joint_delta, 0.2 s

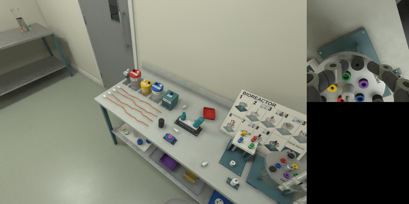R joints 85 34 44 111 -47 56 -167, 385 -383 179, 0 0 -100, -62 78 0, 34, tips 0 -29 176, 30 125 157, 0 28 178, -30 125 157. Torso joints 786. Base. Camera 17 179 877, 67 20 -72, 28 -96 0

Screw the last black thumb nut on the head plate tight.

R539526553502445519451499t500500500i500499500m500500500r500501500 B500500500
